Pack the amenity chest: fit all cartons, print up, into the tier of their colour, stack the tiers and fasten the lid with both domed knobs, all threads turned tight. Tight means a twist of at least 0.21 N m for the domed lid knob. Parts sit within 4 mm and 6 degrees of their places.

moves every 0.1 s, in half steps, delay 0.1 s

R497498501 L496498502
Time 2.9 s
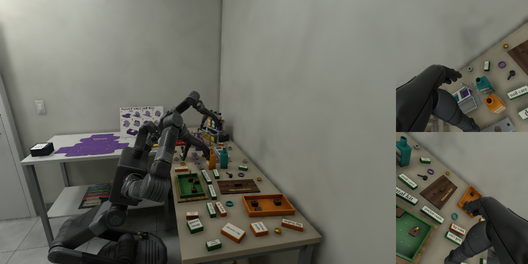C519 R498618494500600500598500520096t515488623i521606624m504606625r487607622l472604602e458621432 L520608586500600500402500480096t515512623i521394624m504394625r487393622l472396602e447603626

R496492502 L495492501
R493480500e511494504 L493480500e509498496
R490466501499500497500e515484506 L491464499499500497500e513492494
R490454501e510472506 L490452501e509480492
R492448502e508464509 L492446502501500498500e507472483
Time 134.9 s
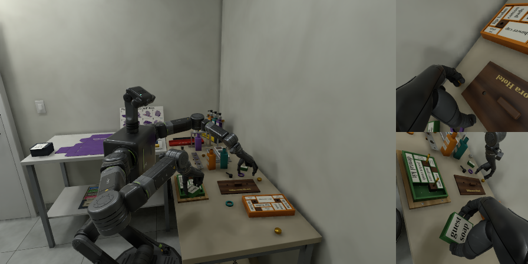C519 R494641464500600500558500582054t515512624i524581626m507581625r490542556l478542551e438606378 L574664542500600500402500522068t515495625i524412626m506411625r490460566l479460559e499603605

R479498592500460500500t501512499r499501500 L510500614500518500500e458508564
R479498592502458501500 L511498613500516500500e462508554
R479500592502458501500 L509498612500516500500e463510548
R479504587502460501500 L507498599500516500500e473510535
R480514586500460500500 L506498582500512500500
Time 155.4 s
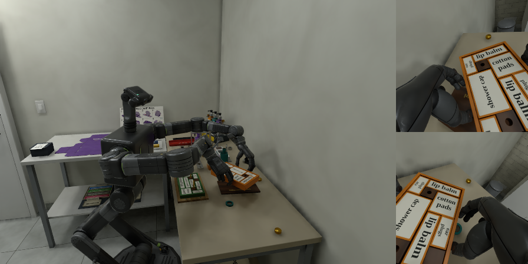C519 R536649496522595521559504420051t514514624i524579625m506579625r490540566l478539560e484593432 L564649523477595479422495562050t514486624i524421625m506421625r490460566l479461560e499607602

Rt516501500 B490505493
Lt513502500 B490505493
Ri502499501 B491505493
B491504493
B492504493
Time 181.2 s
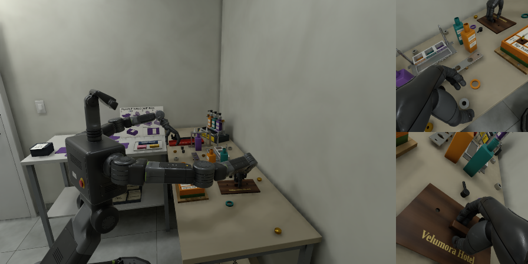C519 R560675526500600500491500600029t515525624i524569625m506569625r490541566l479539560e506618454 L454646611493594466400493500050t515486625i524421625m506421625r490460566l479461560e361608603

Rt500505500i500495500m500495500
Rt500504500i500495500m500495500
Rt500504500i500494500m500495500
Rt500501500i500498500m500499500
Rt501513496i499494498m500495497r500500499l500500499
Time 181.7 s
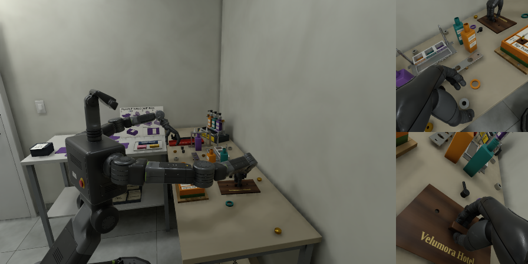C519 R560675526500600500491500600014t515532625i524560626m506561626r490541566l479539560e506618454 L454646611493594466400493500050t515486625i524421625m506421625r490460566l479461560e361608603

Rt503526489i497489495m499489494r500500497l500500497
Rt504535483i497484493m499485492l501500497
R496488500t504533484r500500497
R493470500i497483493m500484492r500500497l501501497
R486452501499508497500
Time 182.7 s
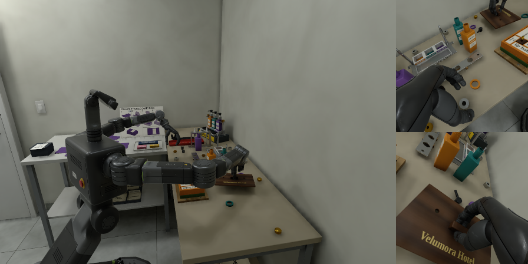C519 R553662526500600500513500599010t515535624i523560625m508560625r490540559l479540553e507610440 L454645611493594466400493500050t515486625i524421625m506421625r490460566l479461560e361608603

R439462501500536500500
R437464500500536500500m497484492r500501499l500501499
R437470500502536501500
R436474499501536503500
R436480499499536502500r499501499
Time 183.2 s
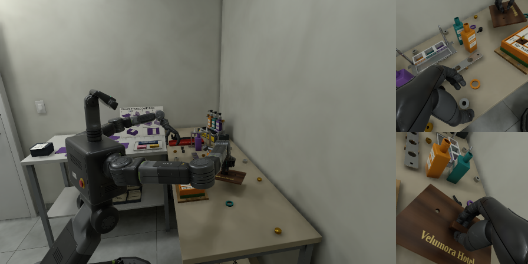C519 R538655526501600500542499591010t515535624i523560625m507560625r490542556l478541551e505603429 L454646611493594466400493500050t515486625i524421625m506421625r490460566l479461560e361608603

R433486500499536502500e499480495
R433492500500536500500
R431492499500538500500
R431496499500536500500
R433496500500536500500
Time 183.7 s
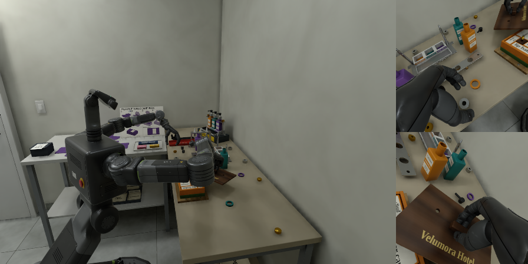C519 R522653525501600500568500573010t515535624i523560625m507560625r490543556l478541551e504599427 L454646611493594466400493500050t515486625i524421625m506421625r490460566l479461560e361608603

R433498500499536502500
R433496500499536502500
R431496499500536500500
R431496499500536500500e504482553
R433498500500536500500e501476561
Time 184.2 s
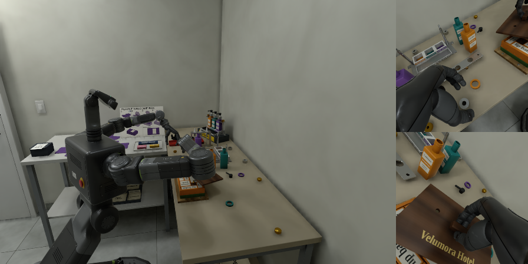C519 R505652525501600500587499549010t515535624i523560625m507560625r490543556l478541551e505597435 L454646611493594466400493500050t515486625i524421625m506421625r490460566l479461560e361608603

R434498498499536502500
R436496499500536500500
R441498498500532500500
R454498499500524500500
R476498498
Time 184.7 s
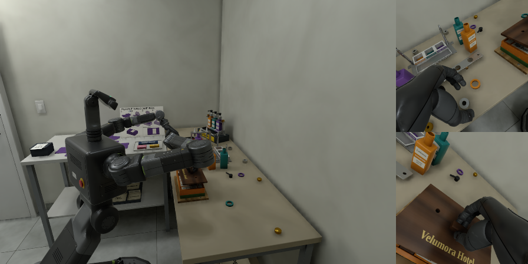C519 R490653525501600500598499522010t515535624i523560625m507560625r490543556l478541551e505593451 L454646611493594466400493500050t515486625i524421625m506421625r490460566l479461560e361609603

hold
R499496497
hold
R498498499
R498502499501500498500
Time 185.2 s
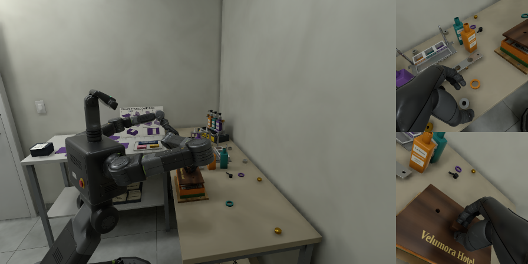C519 R488653525500600500598500519010t515535624i523560625m507560625r490543556l478541551e505592454 L454646611493594466400493500050t515486625i524421625m506421625r490460566l479461560e361609603

R499506497502498497500
R499504497
R499504497
R498504499
R498506499
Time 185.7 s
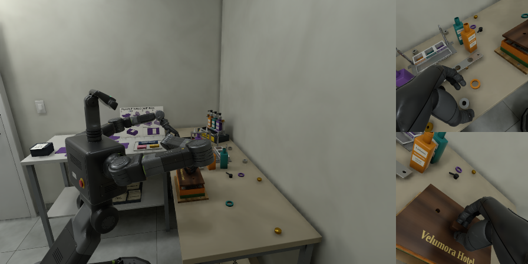C519 R489654525502600501598498520010t515535624i523560625m507560625r490543556l478541551e505593454 L454646611493594466400493500050t515486625i524421625m506421625r490460566l479461560e361609603

R498508499
R498512499
hold
hold
hold
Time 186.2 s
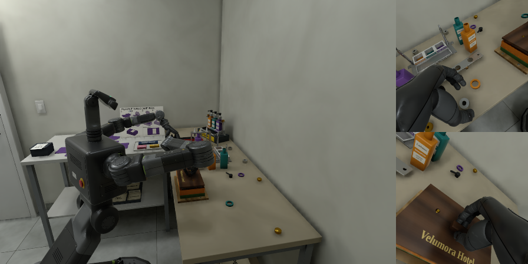C519 R489657525502600501598498520010t515535624i523560625m507560625r490543556l478541551e505595454 L454646611493594466400493500050t515486625i524421625m506421625r490460566l479461560e361609603

R498498499
R499502497
R499504497
R499504497t503531485
R498504499
R498506499
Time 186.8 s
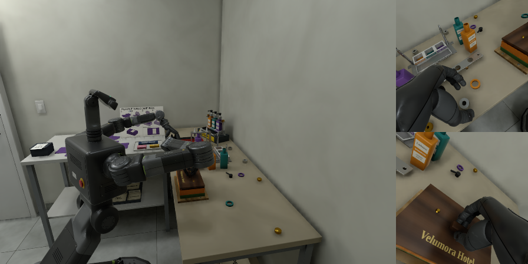C519 R489658525502600501598498520010t515535624i523560625m507560625r490543556l478541551e505595454 L454646611493594466400493500050t515486625i524421625m506421625r490460566l479461560e361609603

R498506499
R498506499
hold
R499500497
hold
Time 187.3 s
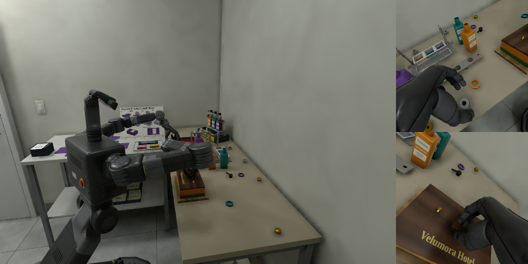C519 R489660525502600501598498520010t515535624i523560625m507560625r490543556l478541551e505596455 L454646611493594466400493500050t515486625i524421625m506421625r490460566l479461560e361609603

hold
R498498499500498500500
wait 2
Rt501517494i499491497m499492497
Rt500501500i500499500m500499500
Rt500499500i500501500m500501500
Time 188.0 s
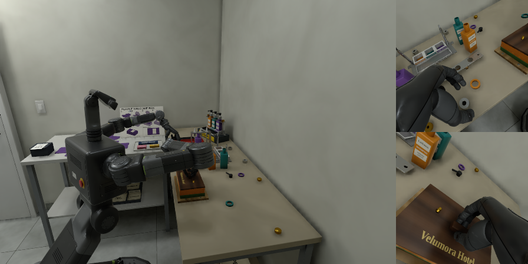C519 R489660525502600501598498521011t515534624i523560625m506560625r490543556l478541551e505596454 L454646611493594466400493500050t515486625i524421625m506421625r490460566l479461560e361609603

Rt500499500i500502500m500502500
Rt500499499i500502499m500502499
Rt500498500i500503500m500503500
Rt500492500i500507500m500507500r500500503l500500502
Ri500506500m500506500r500499504l500499503
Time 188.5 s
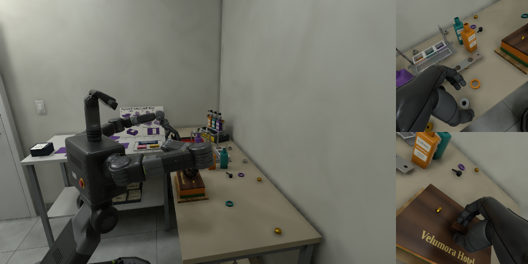C519 R489660525502600501598498521018t515531624i523564625m506564625r490543556l478541551e505596454 L454646611493594466400493500050t515486625i524421625m506421625r490460566l479461560e361609603

Rt500495500r500498507l501498506
Rm500501500
R500482496r500500503l500500503
R505454491500498500500r500500502l500500502
R522436478500494500500r500500502e496470451
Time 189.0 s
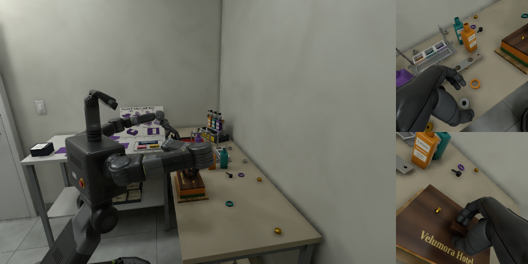C519 R489658525502600501598498521029t515525624i523569625m506569625r490541563l478540557e505596454 L454646611493594466400493500050t515486625i524421625m506421625r490460566l479461560e361609603

R547438455500490500500e497482410
R571456435500490500500r500500502l501500501e494500379
R585478422500488500500e486520369 L499498497
R587494419500488500500
R586498420500488500500
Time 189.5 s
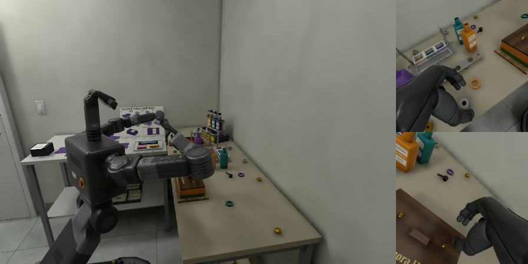C519 R504647511501600501596498529029t515524624i523569625m506569625r490541566l479539559e504594431 L454646611493594466400493500050t515486625i524421625m506421625r490460566l479461560e361608603

R587496421500488500500
R587496421500486500500
R586498420500486500500
R586498420498488499500
R586498420498488499500
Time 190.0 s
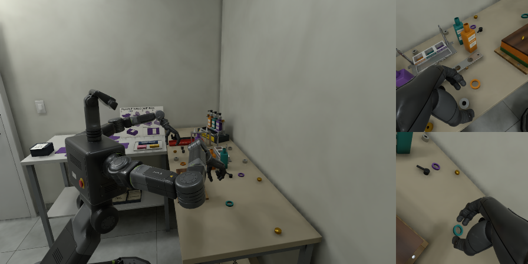C519 R526647492500600501592499539029t515524624i523569625m506569625r490541566l479539559e495604404 L454645611493594466400493500050t515486625i524421625m506421625r490460566l479461560e361609603

R585498422500488500500
R586498420501488498500
R586500420499488497500
R585504422498486499500
R585510422498486499500
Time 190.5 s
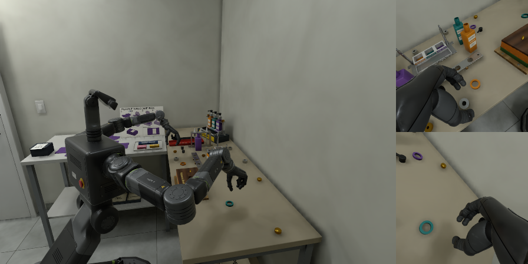C519 R546648474500600501588499548029t515524624i523569625m506569625r490541566l479539559e487610393 L454646611493594466400493500050t515486625i524421625m506421625r490460566l479461560e361609603

R582518423500488500500
R581526425500488500500
R580534426498488499500
R579540428499486497500
R576544429499488497500
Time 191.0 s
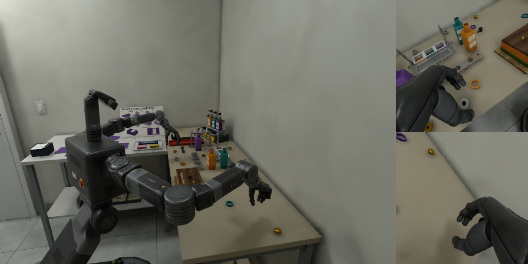C519 R570655453499600500581500558029t515524624i523569625m506569625r490541566l479539559e487610393 L454646611493594466400493500050t515486625i524421625m506421625r490460566l479461560e361609603

R577548427498488499500e532490540
R570542436498488499500e538490550
R556532447499490497500e535490551
R536518466
R516504484
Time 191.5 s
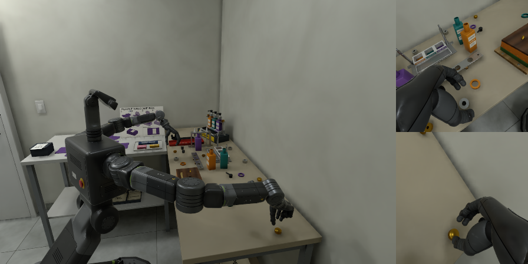C519 R587666438500600500575500566029t515524624i523569625m506569625r490541566l479539559e495608403 L454646611493594466400493500050t515486625i524421625m506421625r490460566l479461560e361609603

hold
hold
hold
R496516500
R496536500
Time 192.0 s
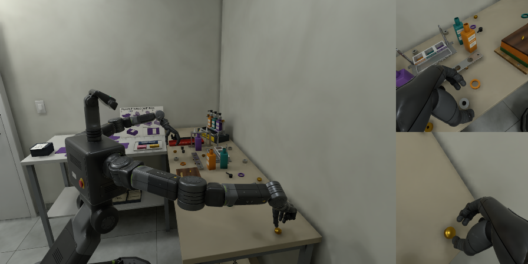C519 R588666437500600500575500566029t515524624i523569625m506569625r490541566l479539559e496608406 L454645611493594466400493500050t515486625i524421625m506421625r490460566l479461560e361609603

R496544500
R498536499500498500500
R497528501
R497522501
R497512501
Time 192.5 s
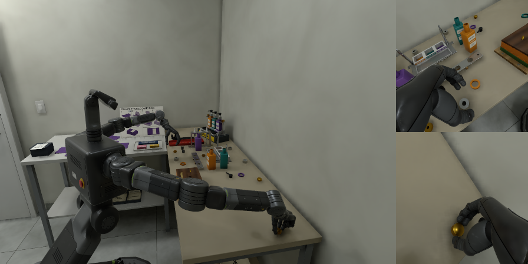C519 R588676437500600500575500566029t515524624i523569625m506569625r490541566l479539559e497611408 L454646611493594466400493500050t515486625i524421625m506421625r490460566l479461560e361609603

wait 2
R496496500
hold
Rt500504500i500496500m500496500
hold
Rt500504500i500496500m500496500
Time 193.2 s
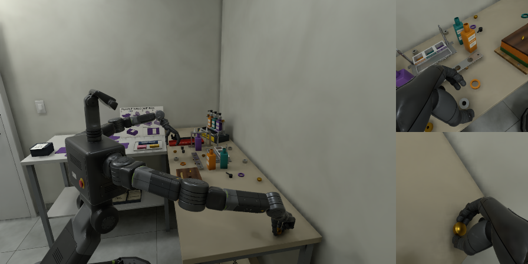C519 R588678437500600500575500566026t515526624i523567625m506567625r490541566l479539559e497611408 L454646611493594466400493500050t515486625i524421625m506421625r490460566l479461560e361609603

Rt500501500i500496500m500496500
Rt500499500i500501500m500496500
Rt501502500i500499500m500500499
Rt501508498i500498499m500500499r500500497l500500498
Rt501506499m500501500
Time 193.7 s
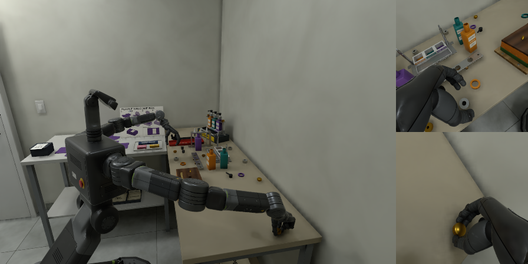C519 R588678437500600500575500566023t515527624i523565625m506564625r490541566l479539559e497611408 L454646611493594466400493500050t515486625i524421625m506421625r490460566l479461560e361609603

R495482501t500504499m500499500r500500497l500500497
R486454504500496500500r500500497
R465434512500488500500t500504499i499497499m500498499l500501498
R435430525500480500500r500501498
R411436534500474500500t501505499i500496499r500501498l501501498
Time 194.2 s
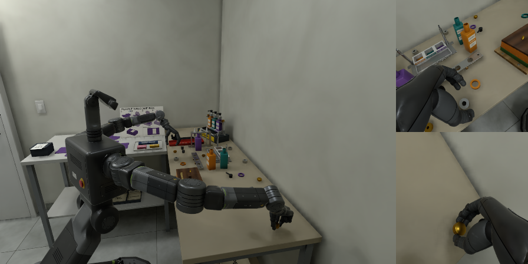C519 R584669438500600500571500570021t515528624i523565625m506564625r490541561l478540555e495610404 L454646611493594466400493500050t515486625i524421625m506421625r490460566l479461560e361609603

R402442538500470500500t501506499m500498500r500501498
R400448541500468500500r500501498l500500498
R399456546502468501500r500501498
R400462553502470501500t501506499m500497499l500500499
R400468557501470503500e475514479
